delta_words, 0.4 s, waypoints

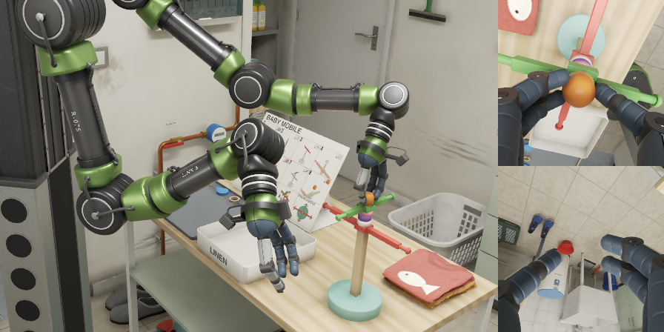R 79 588 873, 33 93 -19, 32 9 94, 38, tips 0 -28 145, 12 27 147, -12 27 146. L 311 638 1302, 0 100 1, -64 1 -77, 24, tips 0 21 145, 12 -19 146, -12 -22 147. Base. Camera 964, 1 40 92, 100 -3 0

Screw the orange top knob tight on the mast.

R right 0 tipaway 0 close 1t500500500i500499500m500500500 L right 1 away 1 ccw 46 open 8t500505500i500496500m500497500 B500500500
